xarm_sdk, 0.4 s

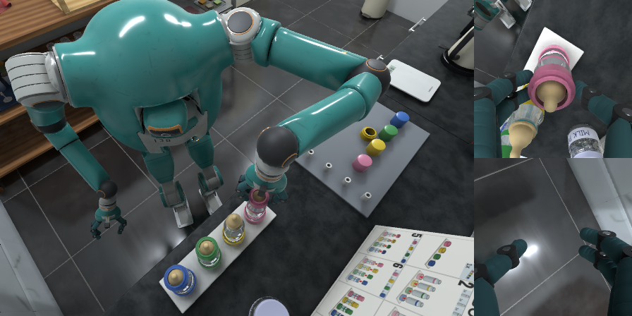R 148 -386 465, 35 -37 -86, -15 -93 34, 61, tips 0 -39 145, 12 39 146, -12 39 146. L 412 131 943, -1 -2 -100, 68 73 -2, 44, tips 0 31 145, 12 -30 147, -12 -30 146. Base. Camera 598 -35 1536, -46 23 -86, 41 91 3
right.set_servo_cartesian([148.3, -385.9, 465.2, 158.2, -22.2, -0.4])
right.set_gripper_position(412)
right.move_thumb(0.0, -39.5, 145.5)
right.move_index(11.5, 38.7, 146.1)
right.move_middle(-11.5, 38.7, 146.1)
left.set_servo_cartesian([412.0, 131.5, 942.6, -178.7, 0.4, 137.3])
left.set_gripper_position(294)
left.move_thumb(0.0, 30.5, 145.2)
left.move_index(11.5, -30.1, 146.5)
left.move_middle(-11.5, -30.3, 146.4)
base.move(0.0, 0.0, 0.0)

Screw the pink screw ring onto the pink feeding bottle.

right.set_servo_cartesian([148.4, -385.9, 465.2, 158.2, -22.2, -0.4])
right.set_gripper_position(410)
right.move_thumb(0.0, -39.3, 145.1)
right.move_index(11.5, 39.0, 146.1)
right.move_middle(-11.5, 39.0, 146.1)
left.set_servo_cartesian([411.8, 132.8, 940.3, -179.7, 1.4, 83.6])
left.set_gripper_position(195)
left.move_thumb(0.0, 12.6, 140.2)
left.move_index(11.5, -15.8, 143.1)
left.move_middle(-11.5, -16.5, 142.9)
